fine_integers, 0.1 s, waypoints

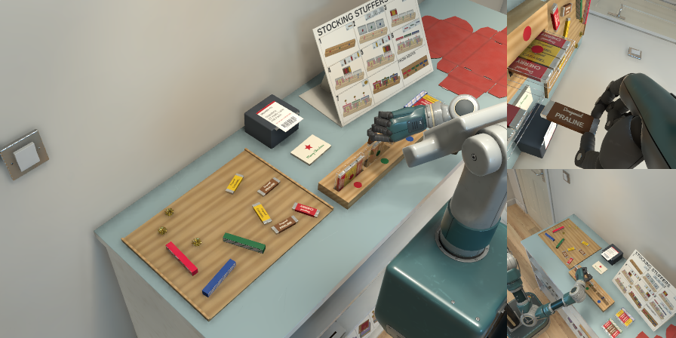R 454 -395 158, 92 1 -39, 1 100 4, 10, tips 18 29 106, 18 63 108, 7 45 64, -10 42 57, -22 41 52. Base. Camera -89 588 1149, 48 -49 -73, -72 -69 -2
45430,-39473,15785,361,19714,333,984,1826,2929,10644,1763,6341,10799,664,4484,6415,-972,4249,5698,-2192,4114,5188,0,0,0

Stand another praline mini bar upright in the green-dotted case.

45574,-39334,14585,450,20118,446,655,1799,3053,10541,1830,5937,10613,665,4487,6451,-977,4258,5721,-2188,4116,5194,-9,-88,-2
